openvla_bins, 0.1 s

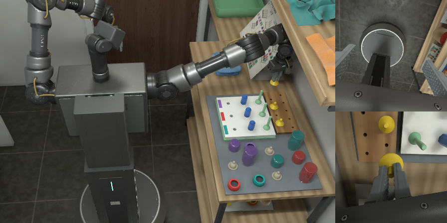R 539 -165 1826, -2 64 77, -94 24 -22, 10. L -288 -306 1784, -2 65 76, 100 -5 7, 110. Base. Camera 1458, 2 -64 -76

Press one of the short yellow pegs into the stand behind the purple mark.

111 131 127 128 128 128 0 128 128 128 128 128 128 255 128 128 128
